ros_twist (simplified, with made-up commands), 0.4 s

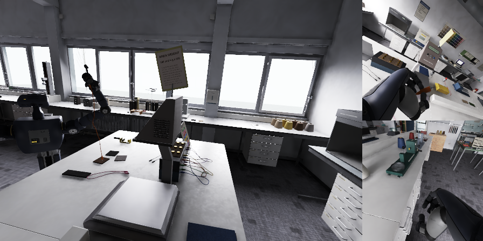R 458 -361 221, 30 37 -88, 64 -76 -11, 7, tips 18 31 106, 18 63 108, 7 43 74, -10 40 66, -21 39 59. L 390 373 673, 82 -43 -38, -42 -90 10, 2, tips 18 -34 106, 18 -56 108, 7 -45 63, -10 -43 56, -22 -42 51. Base. Camera 1702 326 761, -81 53 -25, 53 84 7

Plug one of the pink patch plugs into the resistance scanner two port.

right_twist: {linear: {x: 0.001, y: 0.002, z: -0.001}, angular: {x: 0.00, y: 0.00, z: 0.00}}
right_gripper: {position: 0.007}
right_thumb: {thumb_x: 0.000, thumb_y: 0.000, thumb_z: 0.000}
right_index: {index_x: 0.000, index_y: 0.000, index_z: 0.000}
right_middle: {middle_x: 0.000, middle_y: 0.000, middle_z: 0.000}
right_ring: {ring_x: 0.000, ring_y: 0.000, ring_z: 0.000}
right_little: {little_x: 0.000, little_y: 0.000, little_z: 0.000}
left_twist: {linear: {x: -0.001, y: 0.001, z: 0.001}, angular: {x: 0.00, y: 0.00, z: 0.00}}
left_gripper: {position: 0.000}
left_thumb: {thumb_x: 0.000, thumb_y: 0.000, thumb_z: 0.000}
left_index: {index_x: 0.000, index_y: 0.000, index_z: 0.000}
left_middle: {middle_x: 0.000, middle_y: 0.000, middle_z: 0.000}
left_ring: {ring_x: 0.000, ring_y: 0.000, ring_z: 0.000}
left_little: {little_x: 0.000, little_y: 0.000, little_z: 0.000}
cmd_vel: {linear: {x: 0.003, y: 0.000}, angular: {z: 0.227}}
